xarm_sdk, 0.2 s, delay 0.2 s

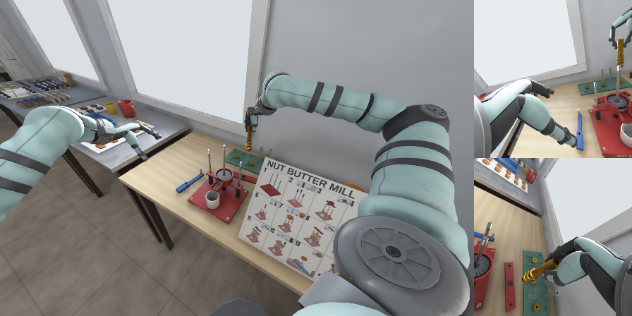R 511 -393 1123, 3 0 -100, 98 -21 3, 9, tips 13 28 104, 20 51 106, 5 47 105. L 602 -67 1108, -17 -48 -86, -79 59 -17, 81, tips 13 9 103, 20 -87 105, 5 -88 106. Base. Head -34 34. Camera 118 -51 1410, 63 -46 -63, -55 -83 5
right.set_servo_cartesian([511.3, -393.3, 1123.1, 178.4, -0.3, 77.7])
right.set_gripper_position(93)
right.move_thumb(13.0, 27.6, 104.2)
right.move_index(19.7, 50.6, 106.1)
right.move_middle(5.2, 47.4, 104.9)
left.set_servo_cartesian([602.4, -66.9, 1107.7, -168.7, -28.7, -132.3])
left.set_gripper_position(850)
left.move_thumb(12.7, 9.4, 103.4)
left.move_index(19.7, -87.2, 105.0)
left.move_middle(5.0, -88.5, 105.5)
base.move(0.0, 0.0, 0.0)
head.move(-33.8, 34.5)

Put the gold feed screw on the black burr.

right.set_servo_cartesian([512.9, -312.1, 1183.6, 178.5, -0.5, 77.8])
right.set_gripper_position(0)
right.move_thumb(14.7, 42.9, 99.1)
right.move_index(18.4, 39.9, 102.5)
right.move_middle(4.7, 41.7, 102.4)
left.set_servo_cartesian([602.3, -66.9, 1108.4, -168.7, -28.7, -132.2])
left.move_thumb(12.4, 10.3, 103.2)
left.move_index(19.8, -88.8, 105.1)
left.move_middle(5.0, -89.1, 105.4)
